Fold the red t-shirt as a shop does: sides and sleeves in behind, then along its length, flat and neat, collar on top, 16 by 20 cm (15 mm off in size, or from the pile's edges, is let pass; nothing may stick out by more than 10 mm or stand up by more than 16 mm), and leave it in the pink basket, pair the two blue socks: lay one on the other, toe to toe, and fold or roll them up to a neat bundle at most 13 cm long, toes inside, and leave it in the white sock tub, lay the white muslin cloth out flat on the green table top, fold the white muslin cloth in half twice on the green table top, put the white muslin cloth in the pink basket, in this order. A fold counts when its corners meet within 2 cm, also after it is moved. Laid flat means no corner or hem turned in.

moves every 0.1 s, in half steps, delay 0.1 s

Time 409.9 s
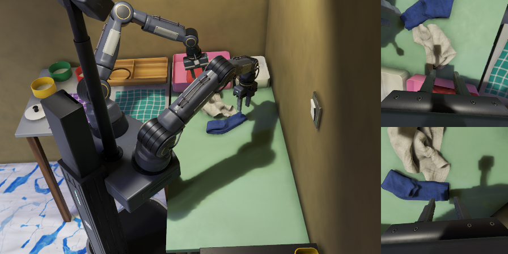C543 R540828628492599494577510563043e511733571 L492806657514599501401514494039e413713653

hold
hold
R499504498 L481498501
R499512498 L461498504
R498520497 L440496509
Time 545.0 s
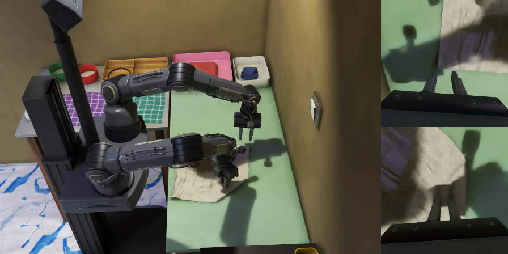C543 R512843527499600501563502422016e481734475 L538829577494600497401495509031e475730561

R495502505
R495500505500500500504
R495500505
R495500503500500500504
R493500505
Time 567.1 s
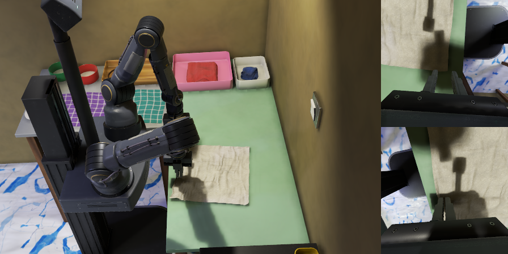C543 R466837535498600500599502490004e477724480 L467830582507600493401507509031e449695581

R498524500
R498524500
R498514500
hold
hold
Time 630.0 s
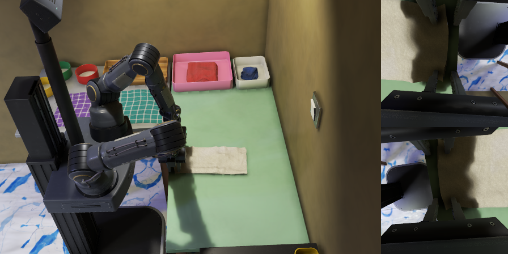C543 R459843549501599514600500495028e466730485 L460843577501600499400501508028e444709562

R476502500500496502500 L476502500500494502500
R478502500500496502500 L474502499500494502500
R476502498 L474502499
R476502498500496500500 L474502499500496502500
R478502500 L478502500500496502500
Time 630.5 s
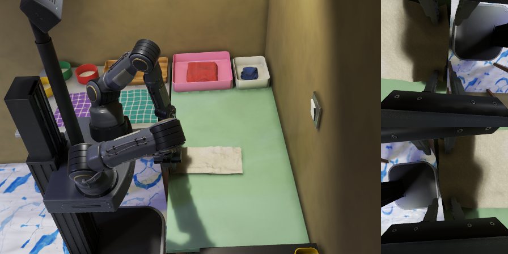C543 R454843548501599514600500498028e466729486 L454843576501600498400501504028e445708566

R480502500 L478502500500496502500
R484502499500498502500 L482502501500496502500
R488502500 L486502500
L490502500
R494502501
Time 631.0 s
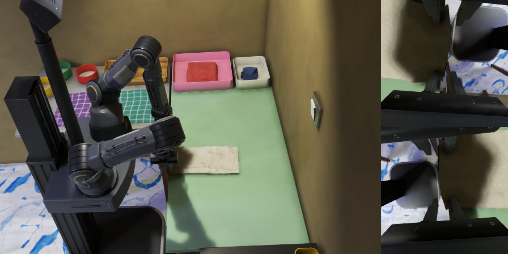C543 R452843548500599514600500499028e466729488 L451843576500600498400500501028e446707569

hold
hold
R496502499
R494504499501498496500 L496502499500500498500
R494504499500498486500
R494504501501500484500 L496502501
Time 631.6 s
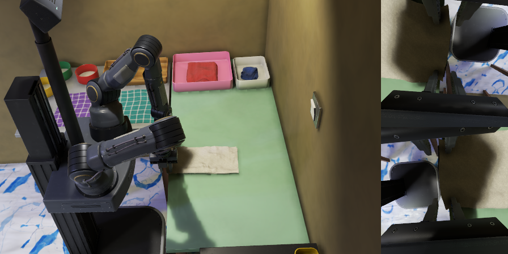C543 R451843548502599514600498500028e465728489 L451843576501600498400501501028e447706574

R494504501502500490500
R496502499
hold
hold
hold
Le499504486
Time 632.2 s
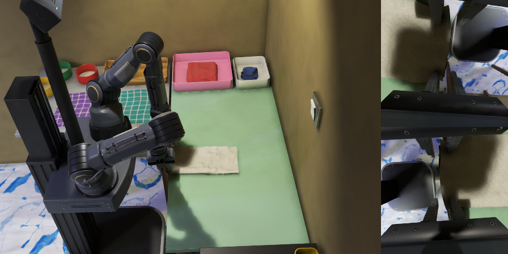C543 R451843548509599515600491500028e465728491 L451843576501600498400501501028e447706574

Le486508451
Le474514416
Le467524401
Le465532400
Le463540400
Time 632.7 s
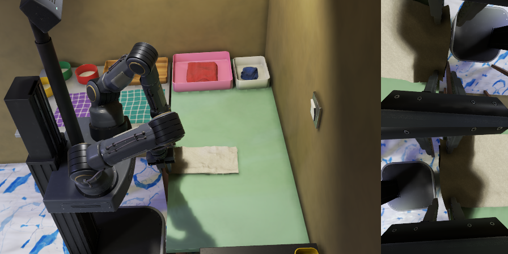C543 R451843548509599515600491500028e465728491 L451843576501600498400501501028e440710556

Le463544410
Le476532443
hold
hold
hold
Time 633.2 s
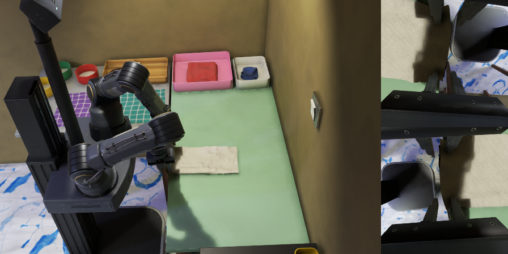C543 R451843548509599515600491500028e465728491 L451843576501600498400501501028e435715544

R498502500499500496500 L498502500499500496500
R498504500498502489500 L498502500498500487500
R496504501499502486500 L498504500497500483500
R498502500499500486500 L498504502497500481500
R498502500500500486500 L498502502497500481500
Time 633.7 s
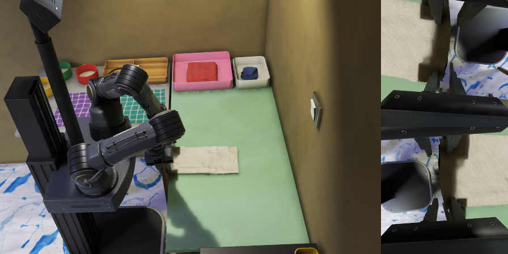C543 R451843548517598513598482499028e466728494 L451843576511599497401511501028e433718539

R498502500500500486500 L498502500497500481500
R498502502500500488500 L498502500497500481500
R498502502500500490496 L498502500498500479496
R500502500499500494500 L502502502499500486500
R502500500500500498492 L502500500499502494492
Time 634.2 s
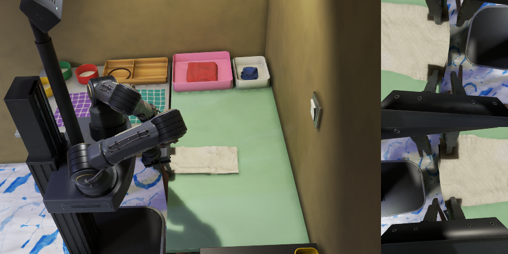C543 R451844548527595513596473499028e467731498 L451844576527596495404527500028e427729528

R504500501500500500500 L504498501
R502500500500500500493 L504498501500500500488
R502500500 L502500500
R502502500500500500494 L502500500500500500496
R504500501 L504500501
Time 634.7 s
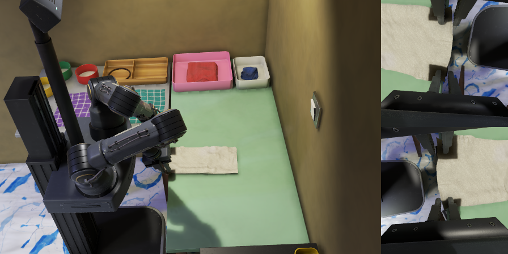C543 R452843548528595514596472499010e466730497 L452843576528596495404528501012e427729528

R504500501500500500497 L504500501498500500497
R506500501 L506500499
R506500501 L504500499500500502497
R506500501 L504500501
R504500501500500500495 L504500501500500500500
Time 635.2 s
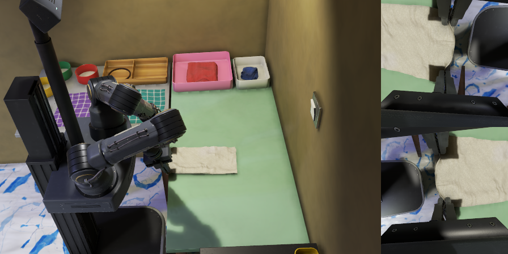C543 R453843548527595514596472499005e466730497 L453843576527596494404527501002e428727530

R504500501
hold
hold
hold
L500502500
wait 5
L498500500
hold
L500502500
R500500500
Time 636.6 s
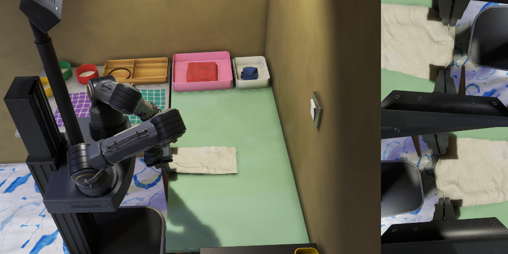C543 R453843548527595514596472499002e466729497 L454843576527596494404528501002e428727530

hold
hold
R500502500
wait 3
R500500500
L498500500
R500502500
hold
L500502502
R500500500
hold
hold
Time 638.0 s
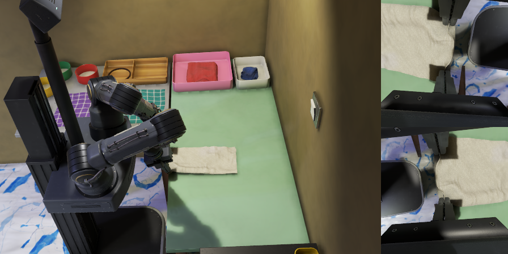C543 R453843548527595514596473499002e466729496 L454843576527596494404528501002e428727530

R500502500 L498500500
hold
hold
L500502502
hold
hold
R500500500
L498500500
hold
hold
R500502502 L500502502
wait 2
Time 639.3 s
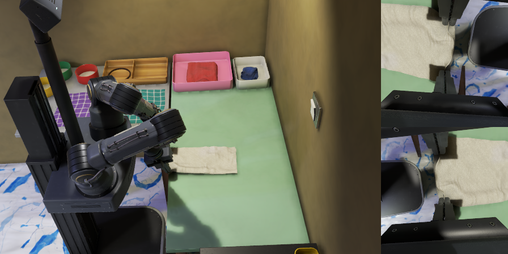C543 R454843548527595513596472499002e466729496 L454843576528596494404528501002e429727530

L498500500
hold
R498500500 L500502500
hold
R500502500
L500500502
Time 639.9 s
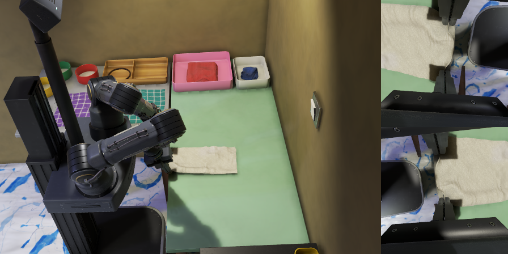C543 R454843548527595514596472499002e466729496 L454843576527596494404528501002e428727530

hold
hold
L498502500
hold
hold
hold
L498500500
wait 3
L500500500
R502500500 L502500500 B498500500
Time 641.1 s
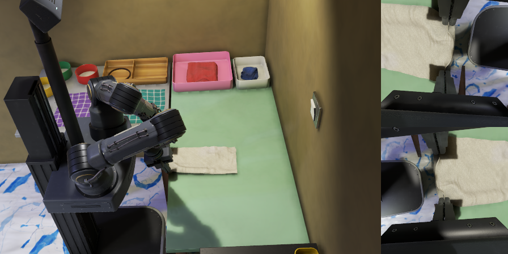C543 R454843548527595514596472499002e466729496 L454843576527596494404528501002e428727530

R506500501 L506500501 B496500500
R510500500 L510500500 B494500500
R514500500 L514500500 B493500500
R518500501 L518500499 B491500500
R522500500 L522500500 B489500500
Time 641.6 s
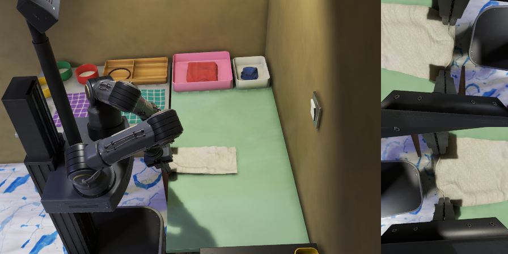C543 R454843548527595514596473499002e463728495 L454843576527596494404527501002e427726532

R524500500 L524500500 B487500500
R528500501 L526500501 B486500500
R530500501 L529500499 B485500500
R531502499 L531500499e514496513 B485500500
R533502500 L533500500e516496513 B484500500
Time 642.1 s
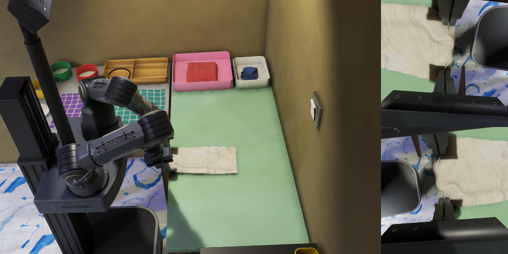C543 R454843548527595514596473499002e455727493 L454843576527596494404527501002e424723536

R535500500 L535500500e518496515 B483500500
R535500500 L535502500 B482500500
R533502500 L533502500 B483500500
R533502500 L531500499 B483500500
R531500499 L529500499 B485500501
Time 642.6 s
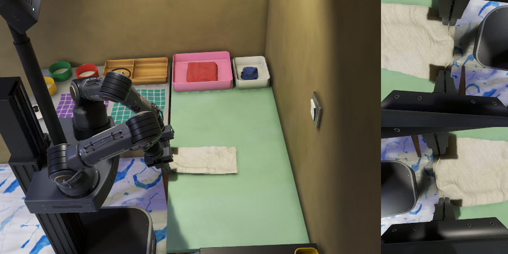C543 R454843548527595514596472499002e446727492 L454843576527596494404528501002e419721541

R529500499 L528502501 B486500501
R526502501 L526500501 B487500500
R522502500 L522500500e510502510 B488500500
R518500501 L520502500e509504506 B489500500
R516502501 L516500501e507502505 B491500500
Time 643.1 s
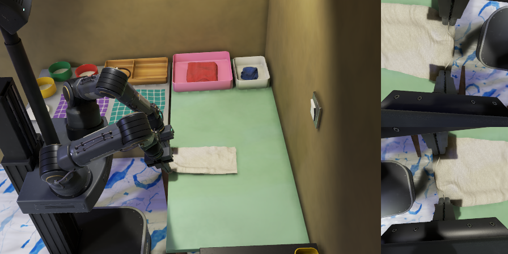C543 R454843548527595514596472499002e439726491 L454843576527596494404527501002e415721544

R512502500 L512500500 B493500500
R508500499 L508502499 B495500500
hold
hold
hold
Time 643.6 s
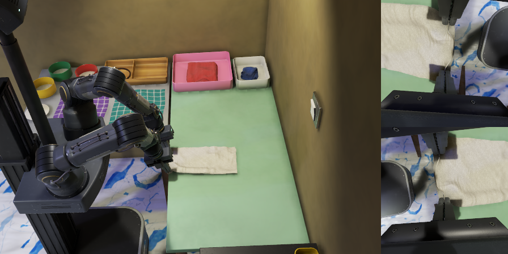C543 R454843548527595514596472499002e437727491 L454843576528596494404528501002e414720545

hold
R496500499499500496510 L496500499499500496507
R494500499499500492514 L494500501499500492514
R492500501499500486500 L490502500498500487500
R492502501499500482522 L488502500499502484522
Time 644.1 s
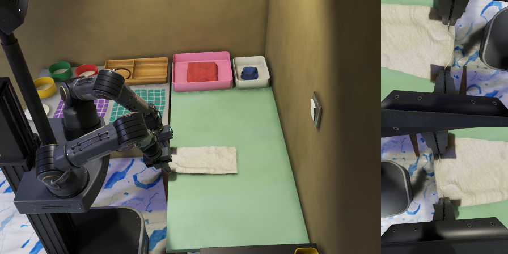C543 R453843548533594513594467499009e437727492 L453843576532594494405532500010e412723541

R491502503498502477500 L490502500498502477500
R492504501499502473507 L492504501499500471506
R491504503499500471500 L494504501499500469500
R492506501499500471500 L494504501499502471500
R496502501499500482500 L496502501497502481500e504530489
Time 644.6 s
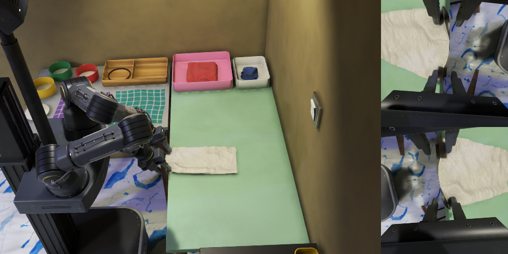C543 R451844548553584512585447499030e440734497 L451844576553585493415553501030e405740527

R498500502 Le533476530
Le545448553
Le543448556
Le542452560
R498500500499502494503 L498500500499500494503e530482536
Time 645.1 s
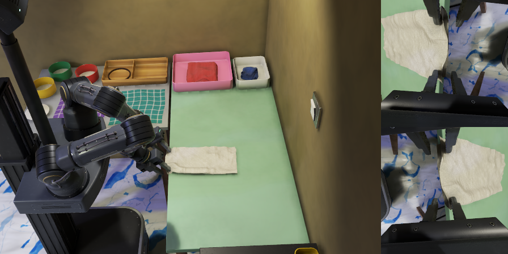C543 R451844548555582512583444499030e441735498 L451845576556583492417556501030e415731538

R498502500497502481500 L500502500499500484500e511528494
R498504500498500475500 L498504502500500476500
R500502500499500473500 L500502500499500473500
R500500502500502480500 L500500500500502480500
R500500502 L500500500500502490500
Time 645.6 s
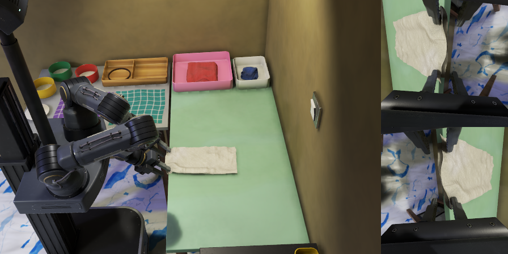C543 R451845548570571510572430499033e443742506 L451845576569572491428570501033e415743533

hold
hold
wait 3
R500500500 L500500500
R500502500498498498500 L500500500498498500500
R500504500 L500502500
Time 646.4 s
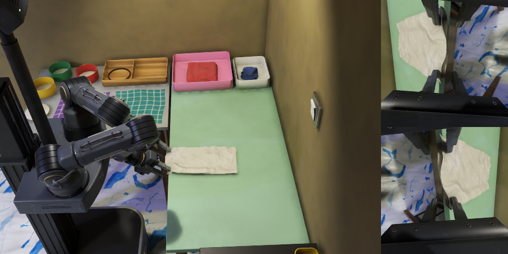C543 R452845548571570510571429500033e443743506 L452846576570571491429571500033e415744532

R498502500500500500500
R496500499 L496500501
R492500501 L492498501
R490500500 L492500501
R490500500 L494500499
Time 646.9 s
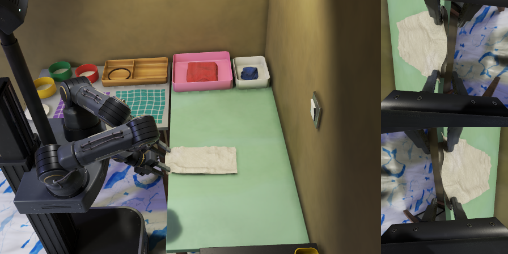C543 R451846548571570510571429500033e443744507 L451846576570570491429571500033e415744532

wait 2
R498498500 L498498502
hold
R498498500500500500507 L498498502500500500507
R500496500 L498496500
R502492500500500500515 L500494498500502498515
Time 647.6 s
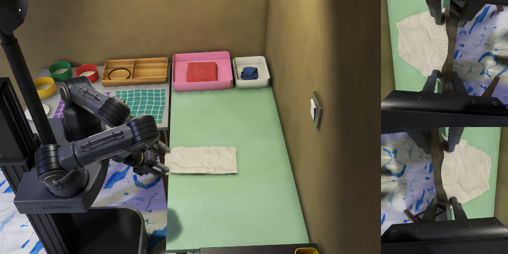C543 R450846548570570510571429500038e443744507 L451846576570571491429571500035e415744532

R510490500 L510492500
R518490499 L520492502
R522492500 L522492500
R520494502 L520494500
R512496502 L510494502
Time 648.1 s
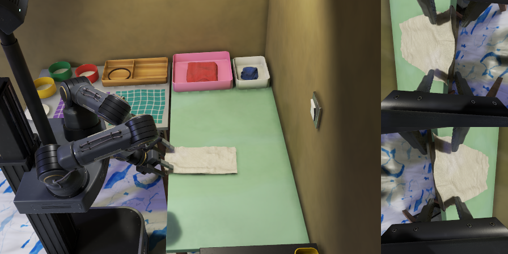C543 R455844548570570510571429500048e442741505 L455844576571570490430571501048e416742534

R502496500500500500490 L502494500500500500490
R496494499 L496494501
R492492501500500500481 L492494501500500500481
R492492501 L492494501
R492494501500500500472 L492494499500500500491
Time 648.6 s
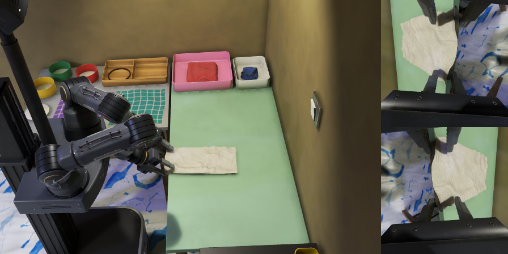C543 R454843548570570510571429500038e442740504 L455843576571570490430571501029e415740534

R492496501 L492494499
R492496501500500500487 L492494501500500500491
R492496501 L492496501
R494494501500500500496 L494496501500500500496
R494496501 L494496501
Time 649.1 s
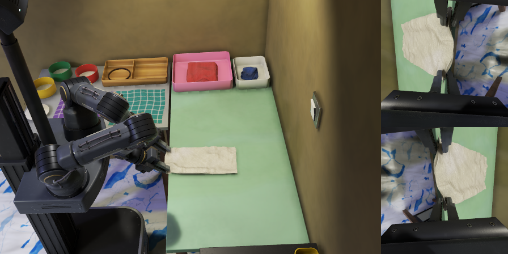C543 R453842548570571510571430500003e442739505 L453842576570570490429571501005e415739534

L496496501500500500497
hold
R498498500 L498500500500500500505
R498498500500500498495 L498500500500500500495
hold
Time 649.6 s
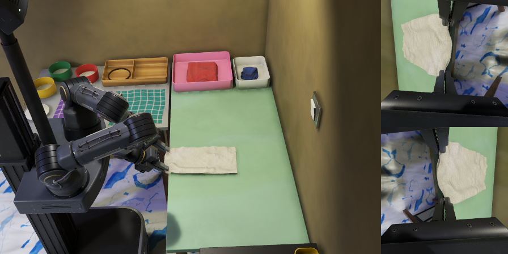C543 R453841548570570510571429499002e442739505 L453842576570570490429571501002e414739534

hold
hold
hold
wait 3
R500490500499500506500 L500490500501500504500
R502480500500500510500 L502480500501500508500
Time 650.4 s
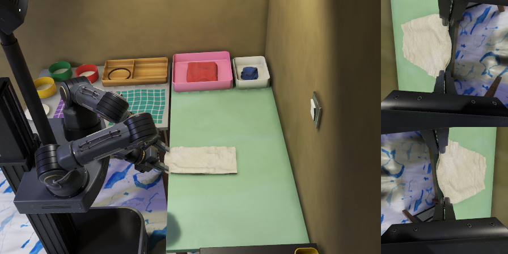C543 R453841548570571510571430500002e441738504 L453841576570571490429570501002e414738534

R504470501499500516500 L504468501499498514500
R508464499498500520500 L506464499500498520500
R514460499499502526500 L513460498499500526500
R518460499501502529500 L518460499501500529500
R524460500501500529500 L522462500501500531500
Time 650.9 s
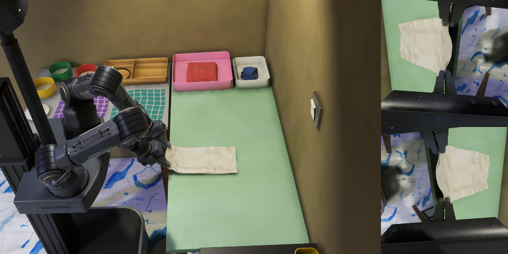C543 R456832548555583509583445499002e435723495 L456832576555583491417555500002e411713550

R526460501501500529500 L523464498501500531500
R524468500501500527500 L522468500501502527500
R522474500500500522500 L522476502500502522500
R524476500500502522500 L526476503500502520500
R526478501500502522500 L530474503502500521500e525508675
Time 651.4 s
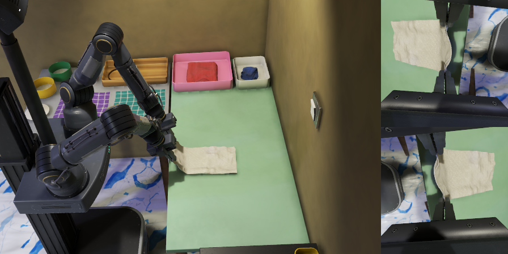C543 R463824548535593509594465498002e429716487 L462825576535593491406535502002e413698591

R527480499500502522500 L530472503502500521500
R523484496501500518500 L523480498498502520500
R519486497501500514500 L517486497497502516500
R510492500501500508500
R502496500499500504500 L501498496499500504500
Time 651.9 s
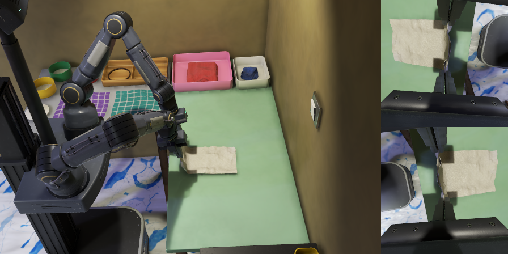C543 R469820548521597510598479497002e432720482 L469820576521597491402522502002e416702612

L496500497
hold
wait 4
L496498499
hold
hold
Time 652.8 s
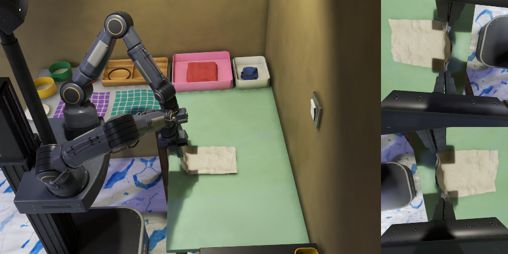C543 R469820548521597510598480498002e432720482 L468820576521597490402521502002e417703612

hold
B503500500
B512500500
B527500500
B542500500
B552500500
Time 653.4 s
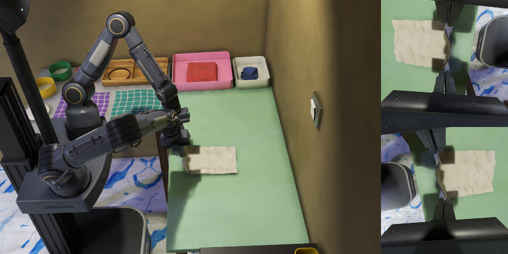C543 R475820548521597510598479498002e441720482 L475820576521597490402522502002e426703612

B557500500
B558500500
B553500500
B546500500
B532500500
